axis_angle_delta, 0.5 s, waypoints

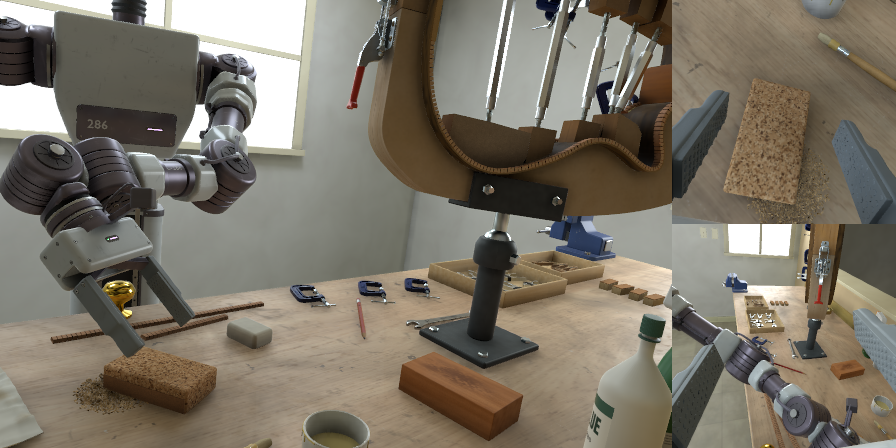R 435 -188 477, 6 100 -7, 94 -3 34, 104. L 666 0 74, 52 54 -66, 72 -69 0, 82. Camera 1219 -80 326, -87 45 -20, 43 89 12

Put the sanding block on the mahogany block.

right position: 0.0 0.0 0.0; rotation: -0.66 -0.62 0.43 0.1
left position: 0.0 0.1 -4.5; rotation: -0.63 -0.37 -0.68 0.3; gripper: 5.1
